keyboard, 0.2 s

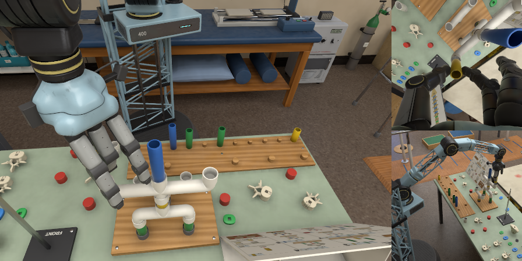R -176 340 283, 0 100 -2, 78 -1 -63, 21, tips 0 -25 175, 30 95 176, 0 20 178, -30 96 176. Base. Camera 1421, 2 69 73, 100 -2 0

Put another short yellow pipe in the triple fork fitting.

> f10 x15
